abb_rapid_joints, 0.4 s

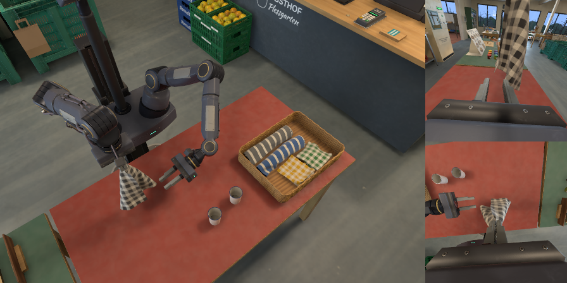R joints -16 34 6 44 -23 108 15, 531 -174 438, -1 0 -100, 0 -100 0, 2. L joints 11 56 28 81 44 50 -116, 553 -63 234, 0 -97 -25, -100 0 0, 30. Torso joints 534. Base. Camera 1092 -213 1216, -48 34 -80, 59 81 -1
T_ROB_R: MoveAbsJ [-15.5,34.0,6.1,44.1,-23.1,108.3,14.6], vmax, fine, tool0;
T_ROB_R: g_MoveTo 2.0;
T_ROB_L: MoveAbsJ [11.5,55.9,28.1,81.4,43.6,50.4,-115.9], vmax, fine, tool0;
T_ROB_L: g_MoveTo 29.7;
Set_torso [534.2];
Set_base [0.0,0.0,0.0];

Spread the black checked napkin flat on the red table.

T_ROB_R: g_MoveTo 2.9;
T_ROB_L: MoveAbsJ [8.5,58.8,29.1,79.6,44.4,47.4,-115.5], vmax, fine, tool0;
Set_base [-0.1,0.0,0.0];
